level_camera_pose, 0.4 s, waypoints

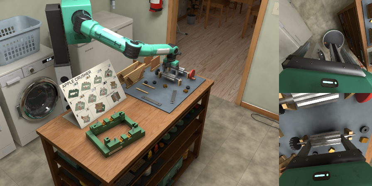R 232 1060 1755, 1 100 1, 79 0 -61, 102. L -230 709 2304, -1 100 0, 22 0 -98, 110. Base. Camera 1138, 0 58 82, 100 0 0
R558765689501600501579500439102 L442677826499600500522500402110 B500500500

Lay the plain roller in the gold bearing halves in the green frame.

R557754687501600501579500439091
